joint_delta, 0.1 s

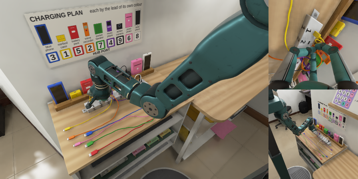R joints -19 20 82 3 -104 19, 554 144 68, 61 3 -79, 79 -1 61, 3, tips 0 -1 145, 12 7 152, -13 8 152. Torso joints 767. Base. Camera 10 283 592, 61 -42 -67, -55 -83 1

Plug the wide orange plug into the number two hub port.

R501498496500506499517t500511492i468481474m532482475 B500500500
